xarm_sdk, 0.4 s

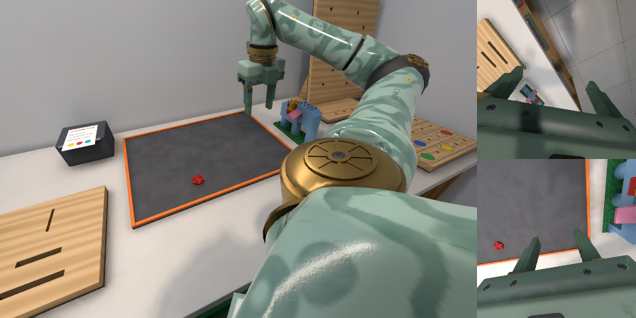R 305 -596 149, 1 -3 -100, -69 -72 1, 58. L 510 110 236, 1 0 -100, 0 100 0, 110. Base. Head -73 39. Camera 206 -82 389, 23 -74 -64, -96 -29 0
right.set_servo_cartesian([305.0, -596.0, 149.1, 179.3, -1.4, -43.9])
right.set_gripper_position(451)
left.set_servo_cartesian([510.3, 110.0, 236.0, -179.8, 0.3, -179.9])
left.set_gripper_position(850)
base.move(0.0, 0.0, 0.0)
head.move(-72.9, 39.4)

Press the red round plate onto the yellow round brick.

right.set_servo_cartesian([355.5, -511.0, 113.5, 179.7, -0.9, -41.8])
left.set_servo_cartesian([510.5, 110.1, 236.0, -179.8, 0.3, -179.9])
base.move(-0.1, 0.0, 0.0)
